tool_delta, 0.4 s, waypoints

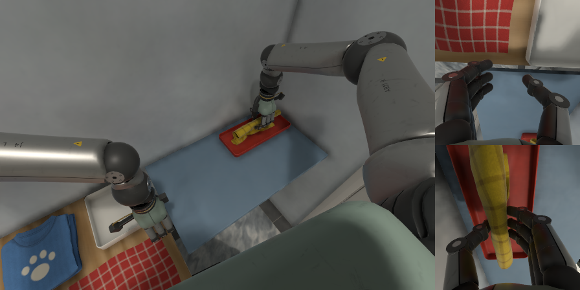R 187 630 604, 0 100 0, 56 0 -83, 21, tips 0 -34 145, 23 6 147, 0 5 147, -23 4 147. L -179 615 183, 0 100 0, -53 0 85, 50, tips 0 35 145, 23 -33 147, 0 -33 147, -23 -33 147. Base. Head -23 52. Camera 704, 0 79 61, 100 0 0

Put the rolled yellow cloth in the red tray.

R501510527500500500485t500521495i500490496m500489495r500489495 L500500500500500500501t500500500i500500500m500500500r500500500 B500500500
